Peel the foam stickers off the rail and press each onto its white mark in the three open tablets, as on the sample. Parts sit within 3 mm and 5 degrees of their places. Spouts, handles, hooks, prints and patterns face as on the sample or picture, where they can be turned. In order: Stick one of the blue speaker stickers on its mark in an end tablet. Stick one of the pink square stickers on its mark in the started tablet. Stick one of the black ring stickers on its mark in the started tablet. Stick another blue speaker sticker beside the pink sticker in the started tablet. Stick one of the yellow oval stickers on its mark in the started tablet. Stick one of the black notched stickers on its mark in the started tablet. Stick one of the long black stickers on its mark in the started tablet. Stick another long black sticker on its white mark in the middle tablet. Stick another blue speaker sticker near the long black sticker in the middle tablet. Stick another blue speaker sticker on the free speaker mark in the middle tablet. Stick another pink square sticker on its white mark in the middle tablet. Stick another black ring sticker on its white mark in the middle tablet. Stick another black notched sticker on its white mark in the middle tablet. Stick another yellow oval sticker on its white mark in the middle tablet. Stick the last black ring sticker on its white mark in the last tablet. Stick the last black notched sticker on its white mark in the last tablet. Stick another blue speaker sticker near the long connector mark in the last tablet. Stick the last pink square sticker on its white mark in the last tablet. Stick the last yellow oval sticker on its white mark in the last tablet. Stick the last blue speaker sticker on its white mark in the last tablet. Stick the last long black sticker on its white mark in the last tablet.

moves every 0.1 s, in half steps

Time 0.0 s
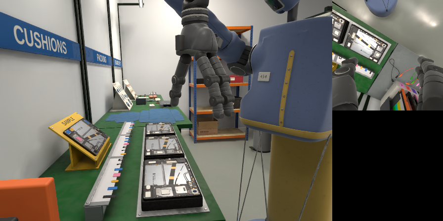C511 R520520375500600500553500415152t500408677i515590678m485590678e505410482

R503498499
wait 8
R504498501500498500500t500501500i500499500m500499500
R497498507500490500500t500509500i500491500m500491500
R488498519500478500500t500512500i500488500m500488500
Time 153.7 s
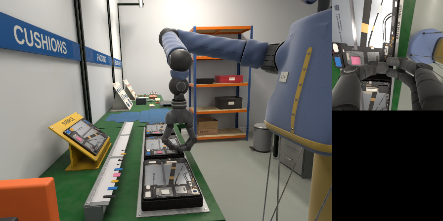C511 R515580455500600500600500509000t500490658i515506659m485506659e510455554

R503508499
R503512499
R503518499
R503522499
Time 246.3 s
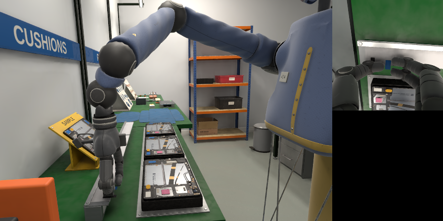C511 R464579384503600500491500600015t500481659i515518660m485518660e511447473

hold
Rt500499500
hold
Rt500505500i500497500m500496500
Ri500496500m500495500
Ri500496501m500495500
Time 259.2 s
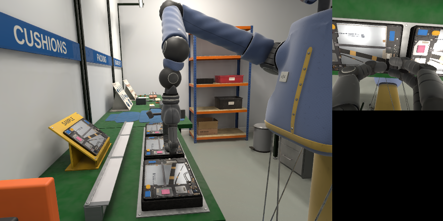C511 R507572431500600500491500600003t500486658i515512660m485512660e512430524

hold
hold
hold
hold
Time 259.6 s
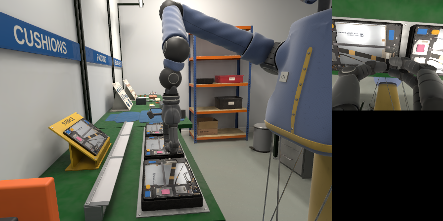C511 R507572431500600500491500600003t500486658i515512660m485512660e513430524

R501510498
R498524499
R496530499
R498528499
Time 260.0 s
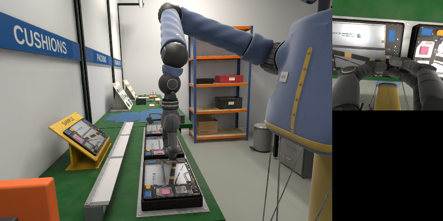C511 R506578431500600500491500600003t500486658i515512660m485512660e511433523

R501522498
R501516498
R501510498
R501506498
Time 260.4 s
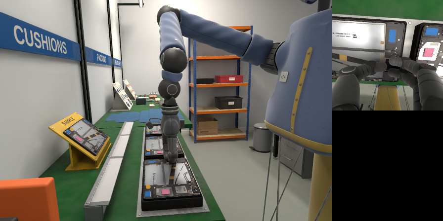C511 R506581431500600500491500600003t500486658i515512660m485512660e509436522

hold
R503500499
hold
hold
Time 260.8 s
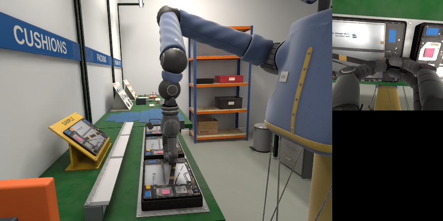C511 R506582431500600500491500600003t500486658i515512660m485512660e509436522

Rt500501500m500499500
hold
Rt500499500i500501500m500501500
Rt500497500i500503500m500502500
Rt500496500i500504500m500504500
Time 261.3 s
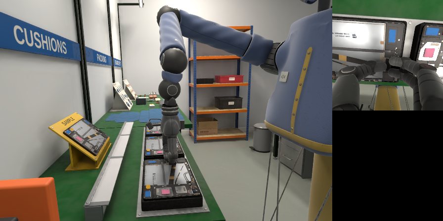C511 R506582431500600500491500600005t500486658i515513659m485512659e509437522

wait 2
Rm500502501
Rt500499500i500502501m500502501
R501498498
R501496498
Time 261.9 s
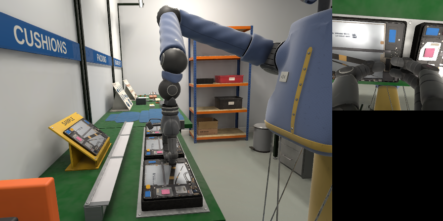C511 R506582431500600500491500600011t500482658i515516660m485516660e509436522

R503492499e503492503
R503488499
Ri500499500
hold
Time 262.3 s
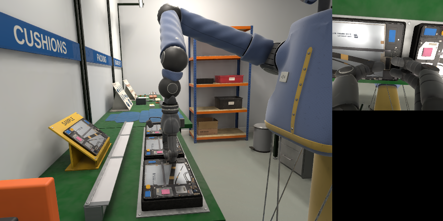C511 R506580431500600500491500600012t500482658i515516660m485517660e510435522

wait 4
R501498496
hold
hold
hold
Rt500505501i500495500m500495500
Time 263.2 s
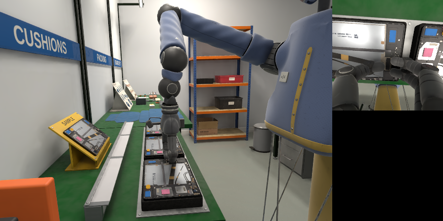C511 R506580431500600500491500600012t500482658i515516660m485517660e510435522

hold
Ri500495500m500495500
Rt500504500i500495500m500495500
Rt500504500i500495500m500495500
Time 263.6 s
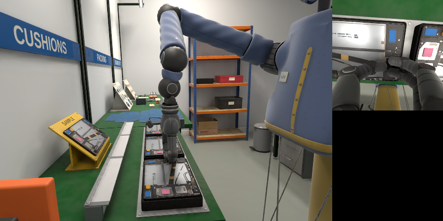C511 R506580431500600500491500600001t500487659i515510660m485511660e510435522

Rt500504500m500496500
Rt500501499i500499499m500499499
R503498499t500501498i500498499m500498499
hold
R503500499t500501500
R503504499t500501500
